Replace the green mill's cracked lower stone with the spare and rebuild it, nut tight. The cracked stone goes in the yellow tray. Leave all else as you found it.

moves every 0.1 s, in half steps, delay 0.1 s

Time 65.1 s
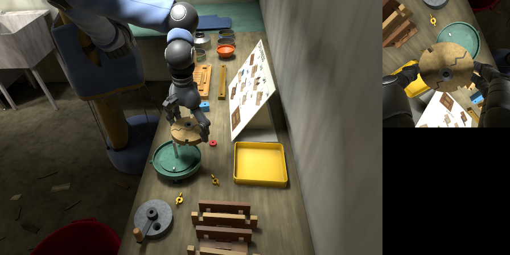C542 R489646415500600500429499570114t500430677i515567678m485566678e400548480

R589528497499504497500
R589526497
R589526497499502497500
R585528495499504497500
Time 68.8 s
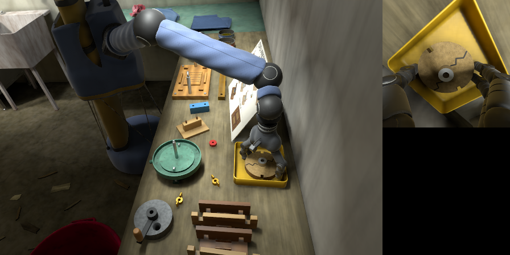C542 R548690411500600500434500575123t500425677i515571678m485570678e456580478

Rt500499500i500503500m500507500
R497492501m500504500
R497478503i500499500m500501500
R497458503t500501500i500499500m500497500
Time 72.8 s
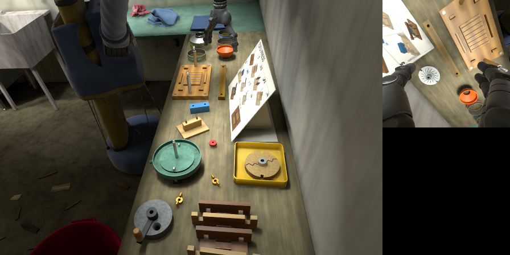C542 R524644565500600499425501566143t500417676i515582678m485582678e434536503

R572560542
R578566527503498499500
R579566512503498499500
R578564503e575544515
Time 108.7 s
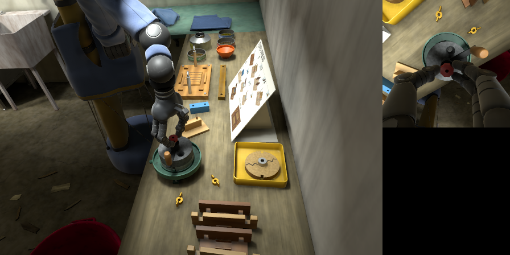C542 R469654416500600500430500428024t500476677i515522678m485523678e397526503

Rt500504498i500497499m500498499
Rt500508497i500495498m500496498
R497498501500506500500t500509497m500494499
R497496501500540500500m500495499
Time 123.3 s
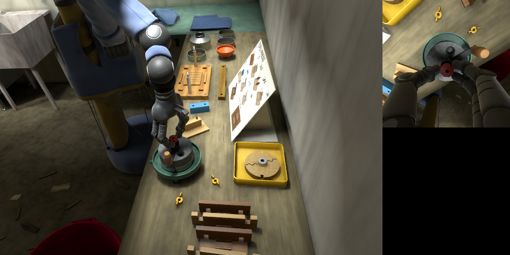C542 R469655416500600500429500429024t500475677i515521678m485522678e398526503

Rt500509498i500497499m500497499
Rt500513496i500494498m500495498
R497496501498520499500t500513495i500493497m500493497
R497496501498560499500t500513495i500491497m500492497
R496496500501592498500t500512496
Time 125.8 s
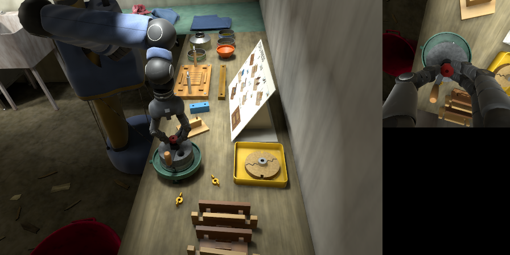C542 R468655416500600500599500511020t500478677i515519678m485520677e372560470

R502496501501592498500e508504496
R502496501501588498500e508498501
R499496502498586499500
R500496500500584500500e511500500
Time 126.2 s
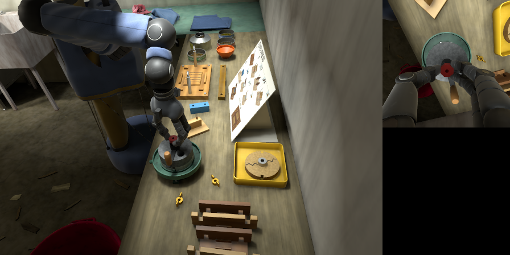C542 R469655416500600500583500444020t500478677i515519678m485520677e372560470

R500496500500584500500e513496500
R502496501500588500500
R500496500501592498500t500511496i500494498m500495499
R498496499498568499500t500505498i500498499m500498499e503514491
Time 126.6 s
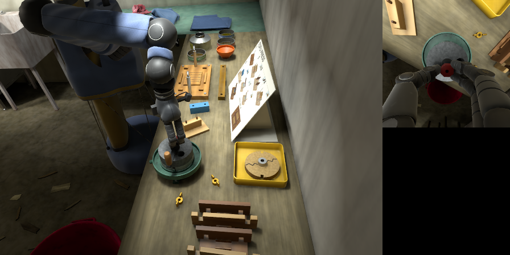C542 R469655416500600500531500405020t500478677i515519678m485520677e372562469

R500496500498532499500t500499500i500501500m500501500e512494502
R499496502500512500500t500498500i500502500m500502500
R498496499500500500500t500497500i500503500m500503500
R498496499500470500500t500496500i500504500m500504500e514478514
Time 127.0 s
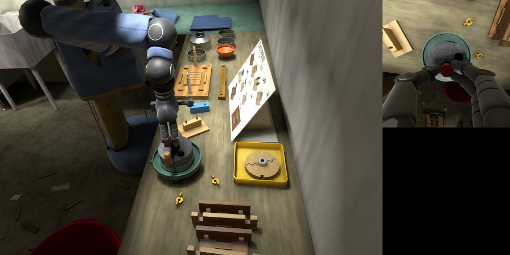C542 R469655416500600500498500400023t500476677i515521678m485521677e372562469

R497496501500436500500t500495500i500507500m500506500
R497494503498418499500t500495499
R495498502498410499500t500497499e515474518
R496498500500404500500t500499500i500502500m500502501
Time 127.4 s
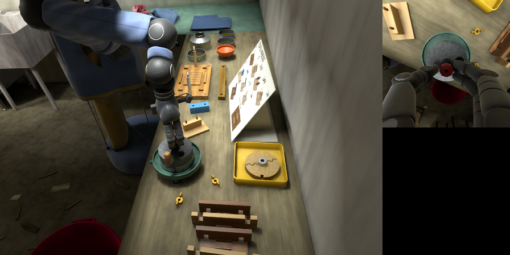C542 R469655416500600500538500407034t500470677i515526678m485527677e373557473

R497496501500402500500t500501500
R498496499501402498500
R497496501500406500500
R496496499498414499500e517484511
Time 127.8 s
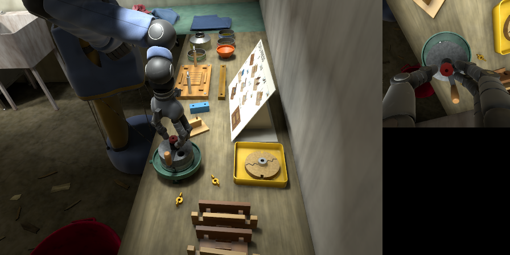C542 R468655416500600500591500458037t500470676i515528678m485529678e376549478

R498496499498414499500
R498498499500406500500
R497496501500400500500
R499496502500398500500
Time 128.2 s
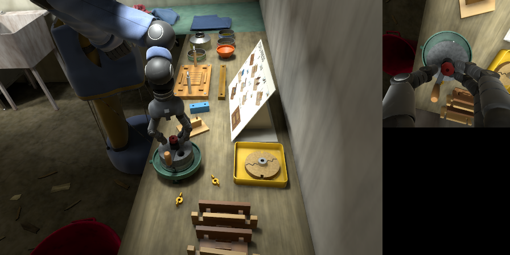C542 R468655415500600500594500535036t500470676i515528678m485529678e381541485

R499496502500396500500e536470529
R500496500498396499500
R500496500499394497500
R500496500501392498500e542476531
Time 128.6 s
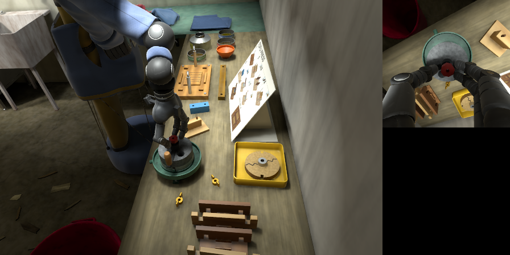C542 R469655415500600500540500592036t500470676i515528678m485529678e388534493

R497498501500392500500
R499496504498392499500
R501496503498392499500
R499496502500398500500e533492514
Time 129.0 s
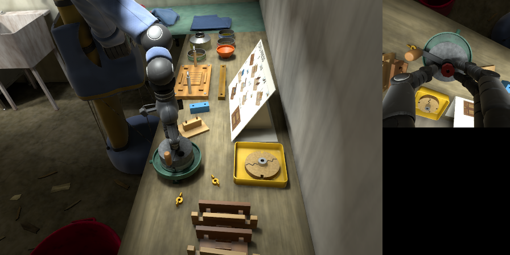C542 R469655415500600500468500595036t500470676i515528678m485529678e395528500

R499496504501404498500e513502499
R497496503501406498500e501506492
R497496503498406499500e502508490
R499496504498406499500e502508488
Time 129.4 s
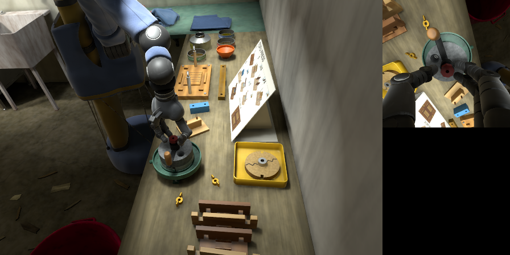C542 R469655415500600500408500538036t500470676i515528678m485529678e398526503

R499496504500406500500e502508488
R499498504500406500500e504510489
R497498503500406500500e504510489
R496496505500408500500t500502500i500498500m500497500e502508488
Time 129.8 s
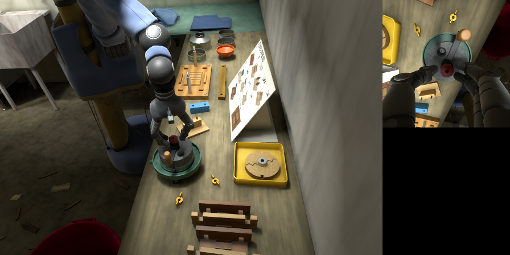C542 R469655416500600500405500467036t500470676i515528678m485529678e398526503

R496496505500430500500t500510500i500495500m500494500e502508488
R497498503500458500500t500504500
R497498501500480500500t500505500i500495500m500494500
Rt500499500i500495500m500495500e502510488
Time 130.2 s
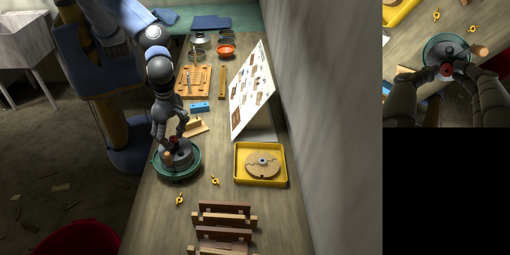C542 R469655416500600500428500430027t500475677i515525678m485524678e397526503

R497496501t500501500i500499500m500499500
Rt500504498i500498499m500497498
Rt500507498i500498499m500496498
Rt500506498m500497498
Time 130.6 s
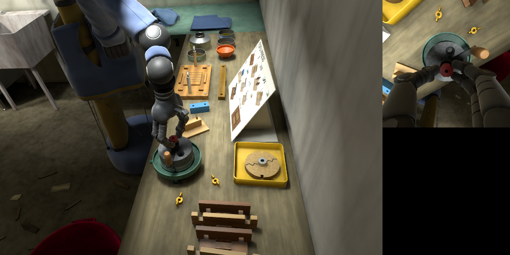C542 R469655416500600500430500428023t500476676i515521678m485521678e397527503

R497496501500502500500t500506498i500498499m500496499
R497496501500534500500t500510497i500494498m500493498
R497496501500576500500t500516494i500490496m500488496
R497496501501598498500t500520492i500486495m500484494
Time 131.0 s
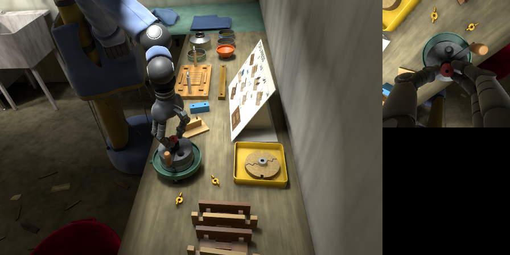C542 R469655416500600500418500443021t500477676i515520677m485520677e396527502

R497494501500602500500t500522491i500486495m500484494
R497494501500600500500t500523490i500485494m500483493
R497494501500602500500m500484494
R497494501500602500500t500522491i500486495
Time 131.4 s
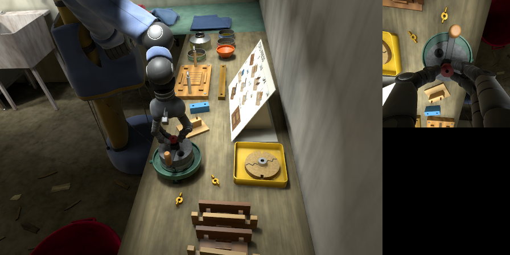C542 R469655416501600500404501527019t500478676i515519677m485519677e386535492

R497494501500602500500t500521491
R497494503500602500500
R497494503500602500500t500520491i500487495m500485494
R497494503502600501500t500520492m500486495
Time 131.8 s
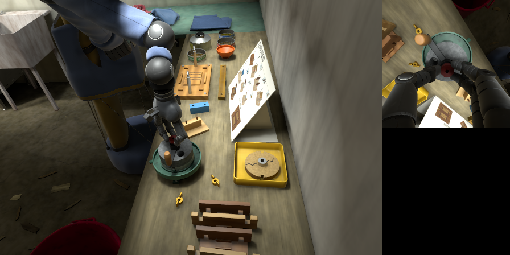C542 R469655416501600500443501582019t500478676i515519677m485519677e381541486

R499494504502602501500
R499494504500602500500t500519492
R499494504500600500500
R499494504500598500500
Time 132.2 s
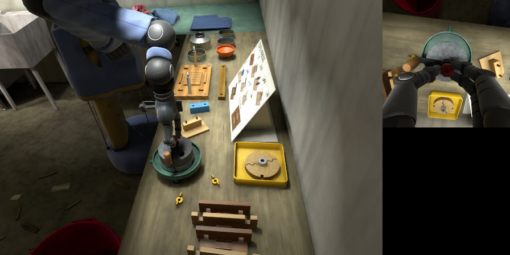C542 R469655416501600500526500597019t500478676i515519677m485519677e375551477

R499494504500598500500
R499494502502598501500
R501494503502598501500
R501494503500594500500
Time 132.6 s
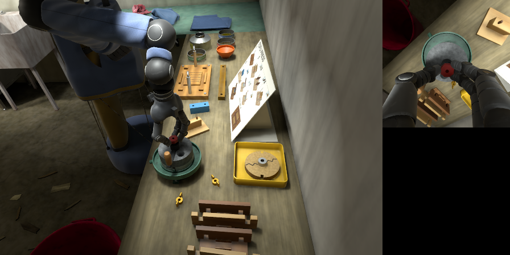C542 R468655416500600500585500552019t500478676i515519677m485519677e373559471

R501494503500586500500e502522484
R501494503500586500500t500518492i500488495m500487495e511498500
R501494503500590500500
R501494503500594500500e507512492
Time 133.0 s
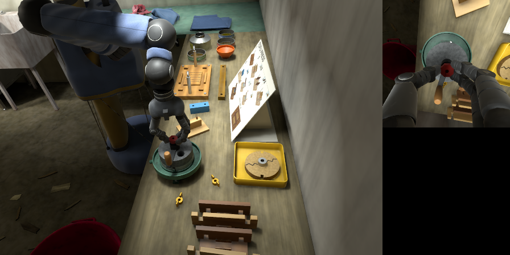C542 R468655416500600500600500495019t500478676i515519677m485519677e372560470

R502494501501592498500e510496502
R499494502501586498500t500520491m500486495
R500494500498584499500e508504496
R500494500500584500500e514494503
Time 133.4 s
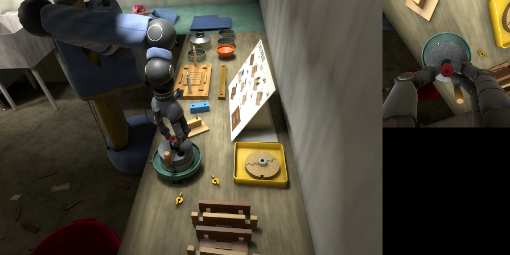C542 R469656416500600500568500427019t500478676i515519676m485519677e372561470

R502494501500586500500t500521491i500487495
R500494500500592500500
R500494500499584497500t500514495i500491497m500491497e502524484
R500494500499554497500t500503499i500498499m500498499e506504496
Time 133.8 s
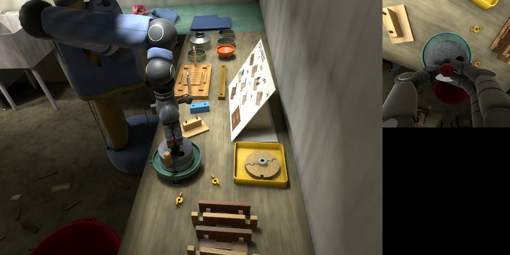C542 R469656416500600500509500400019t500478676i515519676m485519677e371564468

R498494499500524500500t500499500i500501500m500501500
R500494500500508500500t500498500i500503500m500502500
R499496502500490500500t500497500i500504500m500504500e512486509
R497496501500456500500t500496500i500505500m500507500e516468519
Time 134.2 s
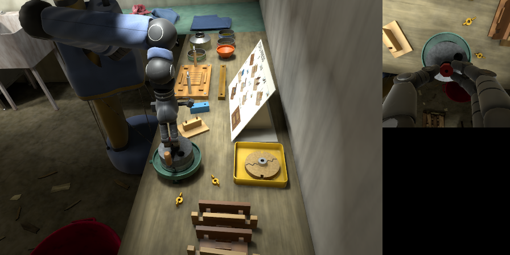C542 R469655416500600500499500400024t500475676i515521677m485521678e372563468

R495496502498428499500t500495500i500505501m500507500
R497498503498414499500i500505501
R496498500500406500500t500499500e518474520
R496496499500402500500
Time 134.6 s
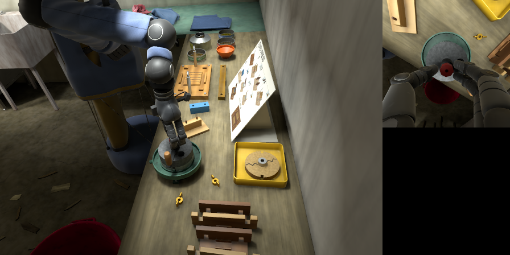C542 R469655416500600500552500415035t500470676i515526677m485528678e373556473

R497496501500402500500
R497494501500404500500
R496496500500410500500e515486510
R496496500498414499500
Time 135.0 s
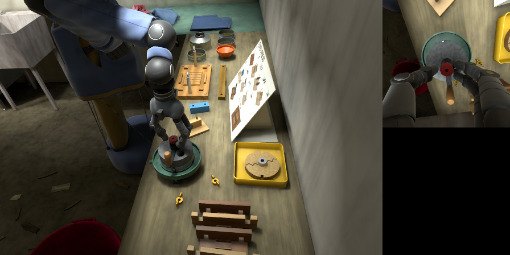C542 R468655416500600500598500480035t500470676i515528678m485528678e377547480

R498498499498412499500
R498498499500404500500
R500496500500398500500e535470526
R500496500500398500500
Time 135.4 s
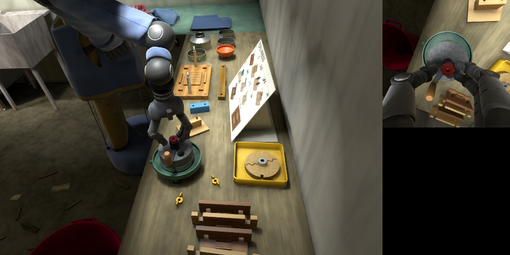C542 R468655415500600500591500542035t500470676i515528678m485528678e380543484

R499496502500396500500
R500496500499394497500
R498496499499392497500e539472532
R499496502500392500500
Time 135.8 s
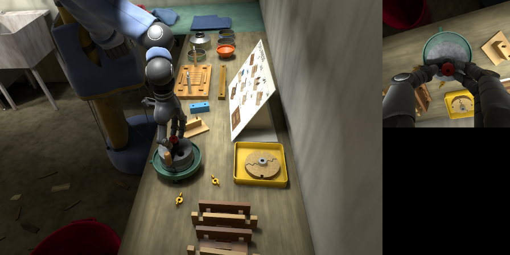C542 R469655415500600500522500598035t500470676i515528678m485528678e389533494

R500496504498392499500
R499498502498392499500
R497496501498394499500
R499496504501400498500e526496510
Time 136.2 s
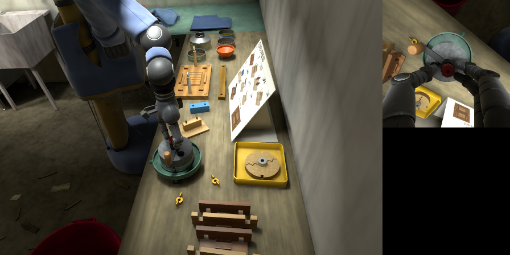C542 R469656415500600500443500582035t500470676i515528678m485528678e398527503

R499494504501406498500e507506494
R499496502500406500500e502510488
R499498504498406499500e502508488
R499498504500406500500e502508488
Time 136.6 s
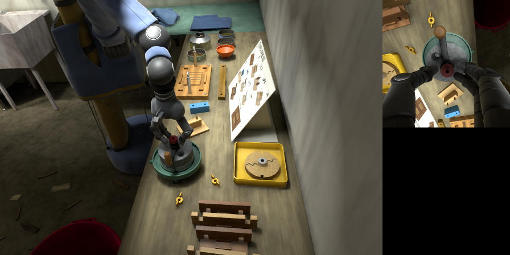C542 R469655415500600500403500523035t500470676i515528678m485528678e398526503

R496496505500406500500e504508489
R499496504500406500500e503508491
R497496503500406500500e502508490
R497496503500414500500t500505500i500495500m500495500e502508488
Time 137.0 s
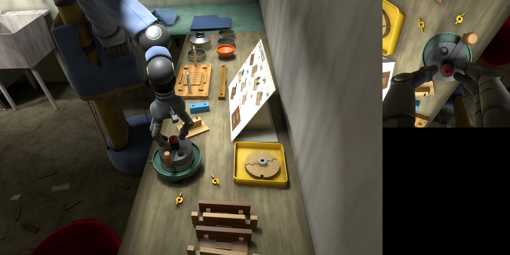C542 R469655416500600500412500453035t500470676i515528678m485528678e398526503

R497496503500440500500t500512500i500489500m500489500
R497498503500468500500i500489500e503508491
R497498503500488500500t500501500i500501500m500501500
Rt500508496i500497498m500496498
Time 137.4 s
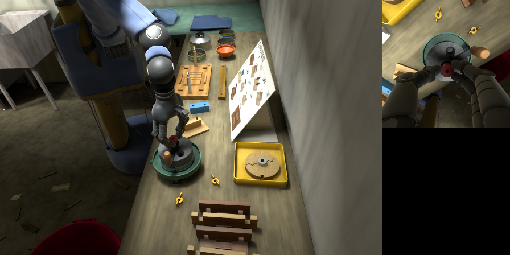C542 R469655416500600500430500429021t500477677i515520678m485521678e398526503

R497498501500500500500t500518491i500489495m500488495
Rt500526487i500481492m500481492
Ri500483493
Rt500526488i500482493m500481493
R496494500498514499500
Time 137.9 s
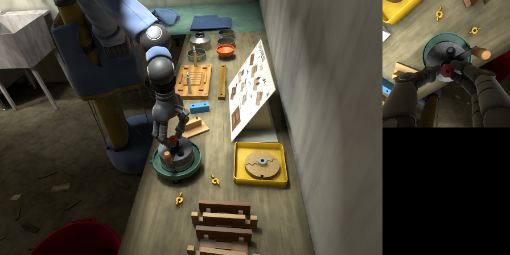C542 R469656416500600500431500428018t500479675i515519676m485520676e398526503

R496494500498556499500
R496494500501592498500m500481493
R496494500501606498500
R496494500500610500500
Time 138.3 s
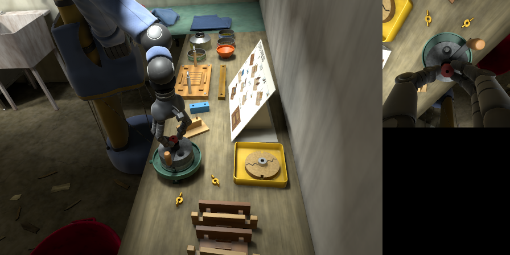C542 R469656416501600500405501468018t500479675i515519676m485520677e391530497

R497494501500610500500
R497494503500608500500
R497494503500608500500
R497494503500608500500
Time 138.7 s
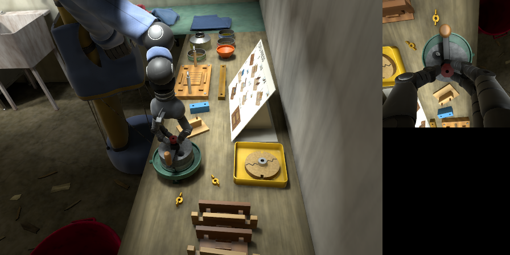C542 R469656416500600500412501548018t500479675i515518676m485520677e383538488

R497494503500606500500
R499494504501604498500
R499494504501602498500
R499494504502600501500
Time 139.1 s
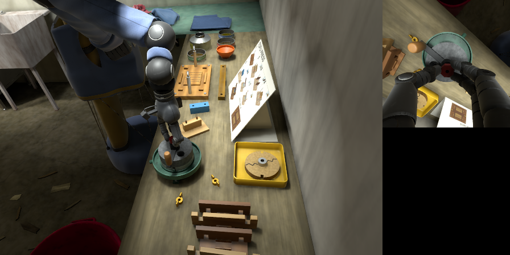C542 R469656415501600500473501596018t500479675i515518676m485520677e377546481

R499494504502590501500
R500494504500578500500
R500494504500574500500e509508493
R500494504500572500500
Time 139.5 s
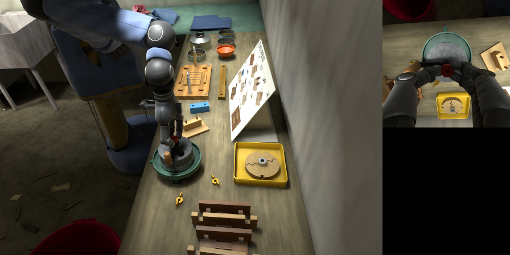C542 R468656415500600500538500593018t500479675i515518676m485520677e375551477

R501494503500560500500
R501494503500550500500e512504496
R499498502500494500500e510504495
R502498501i500484494m500478491
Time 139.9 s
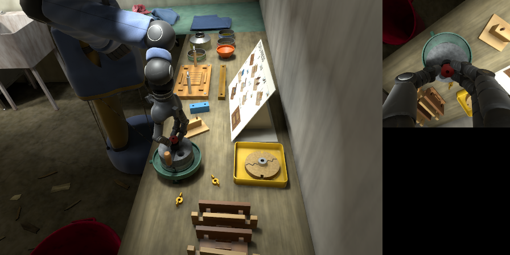C542 R468656416500600500568500573019t500478675i515517676m485522677e375552476

hold
hold
hold
R501498503500506500500
R501498503500510500500
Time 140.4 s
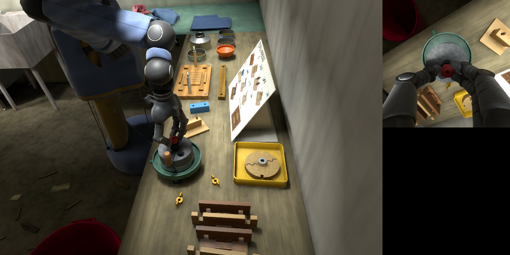C542 R468656416500600500561500579018t500479675i515518677m485521677e375552476

R502498501498512499500e510504497
R502498501498512499500
Re513500499
R502498501
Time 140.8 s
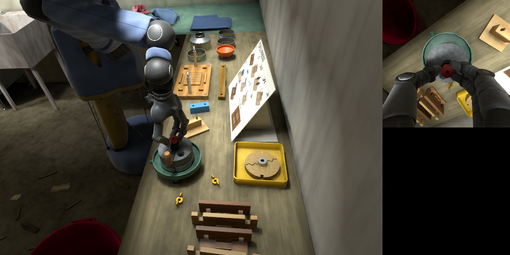C542 R468656416500600500567500574019t500479675i515517676m485522677e375552476

R502498501500502500500
hold
Rt500520492i500488496m500483494
R502496501500498500500t500507498i500496499m500494499
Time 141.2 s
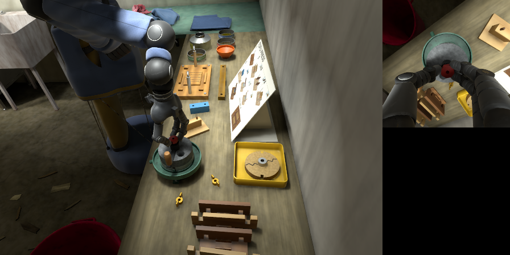C542 R468656416500600500567500574019t500479675i515517676m485522677e375551477

R502494501500496500500t500499500i500501500m500501500
Rt500498500i500502500m500502500
R502496501498500499500t500497500i500503500m500503500
R500496500t500497500i500504500m500504500
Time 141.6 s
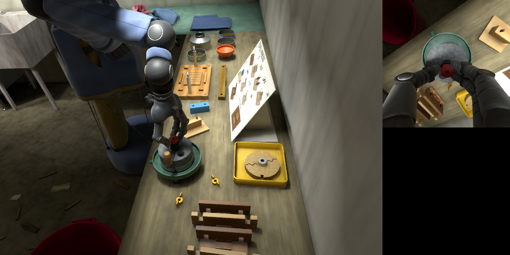C542 R468656416500600500565500576024t500475676i515519677m485523677e375550477

R500494500t500487500i500516500m500512500
R499480502t500486500i500521500m500513500
R497460501t500489500
R497434501i500507500
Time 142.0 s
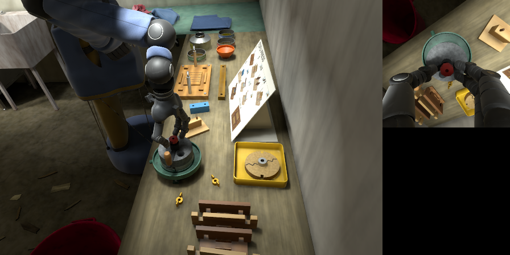C542 R468653416500600500565500576050t500463676i515536677m485535678e376549479

R499416504i500500501
R499410504
R499414502e541454543
R499436502i500499500e545454545
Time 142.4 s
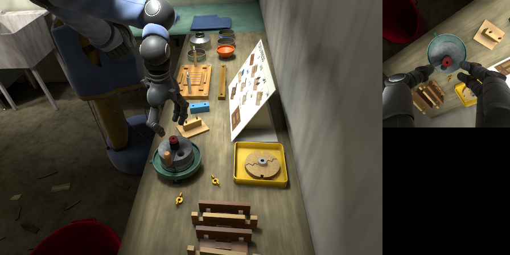C542 R468635416501600499565500576056t500460676i515539678m485538678e380539488

R499458502e534470528
R497478501
hold
hold
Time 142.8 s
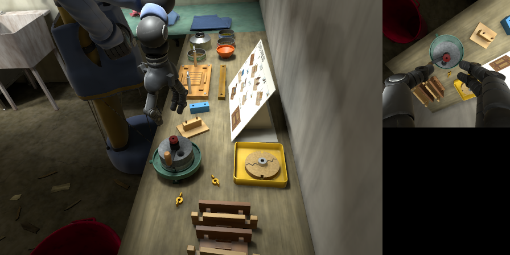C542 R468628416500600500565500576055t500460676i515538678m485538678e383534493

hold
hold
hold
hold
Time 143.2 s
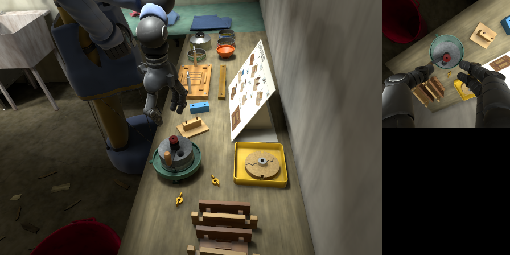C542 R468628416500600500565500576055t500460676i515538678m485538678e383534493

hold
R496496500
hold
hold
hold
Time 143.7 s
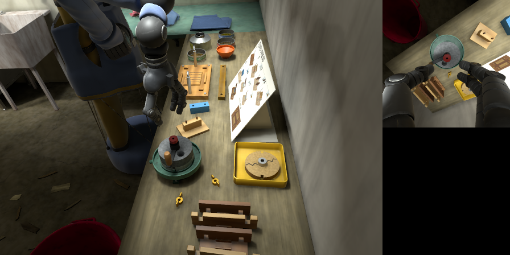C542 R468628416500600500565500576055t500460676i515538678m485538678e383534493

hold
hold
hold
hold
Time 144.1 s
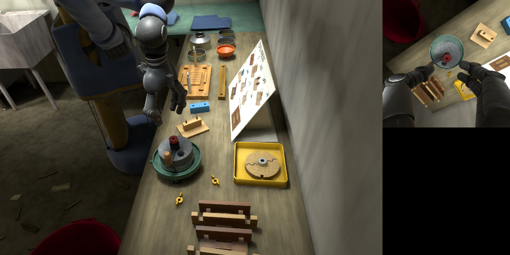C542 R468628416500600500565500576055t500460676i515538678m485538678e383534493

hold
hold
hold
hold
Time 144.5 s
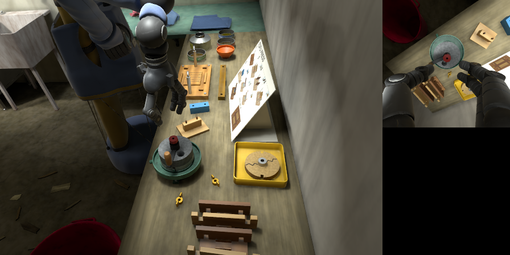C542 R468628416500600500565500576055t500460676i515538678m485538678e383534493

done
